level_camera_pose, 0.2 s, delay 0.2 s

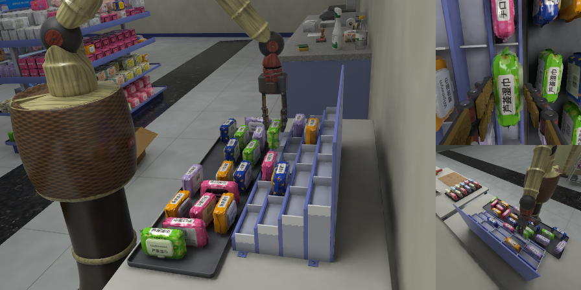R 152 509 1297, 0 100 0, -95 0 30, 44. Base. Camera 678, -4 40 92, 100 10 0
R538627574500600500405500530044 B500500500

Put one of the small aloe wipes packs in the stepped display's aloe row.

R538638575501600500405500530041
